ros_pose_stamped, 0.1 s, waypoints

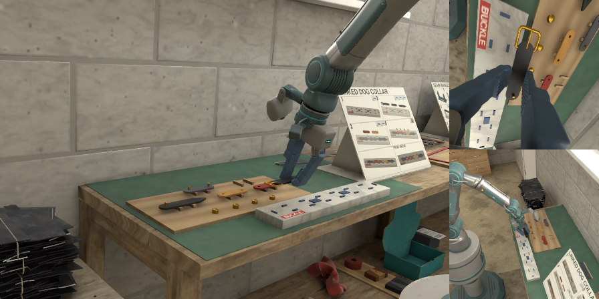R 524 -100 906, 31 -1 -95, 95 -1 31, 23. Camera -98 691 1185, 71 -67 -23, -67 -74 8
pose: {position: {x: 0.5237, y: -0.1004, z: 0.9055}, orientation: {x: 0.701, y: 0.695, z: 0.111, w: 0.114}}
gripper: {position: 0.0227}

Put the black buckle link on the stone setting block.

pose: {position: {x: 0.4997, y: -0.0945, z: 0.8915}, orientation: {x: 0.703, y: 0.695, z: 0.105, w: 0.105}}
gripper: {position: 0.0210}
